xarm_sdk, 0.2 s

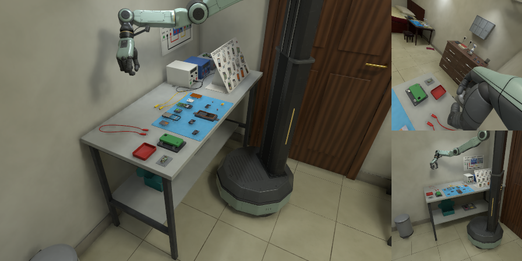R 784 130 1144, -14 5 -99, 33 94 0, 12, tips 22 34 129, 24 79 131, 8 52 89, -14 48 79. Base. Camera 706 1368 1668, -14 -80 -59, -98 18 -1
arm.set_servo_cartesian([784.3, 130.5, 1144.0, -180.0, -8.3, 160.7])
arm.set_gripper_position(91)
arm.move_thumb(22.4, 34.0, 128.5)
arm.move_index(23.7, 78.7, 130.7)
arm.move_middle(8.2, 52.1, 89.0)
arm.move_ring(-13.5, 48.2, 79.4)
base.move(0.0, 0.0, 0.0)

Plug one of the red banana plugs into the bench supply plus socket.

arm.set_servo_cartesian([785.4, 130.3, 1139.9, -179.9, -8.2, 160.7])
arm.set_gripper_position(92)
arm.move_thumb(22.5, 33.6, 128.4)
arm.move_middle(8.2, 52.1, 89.2)
arm.move_ring(-13.5, 48.1, 79.5)
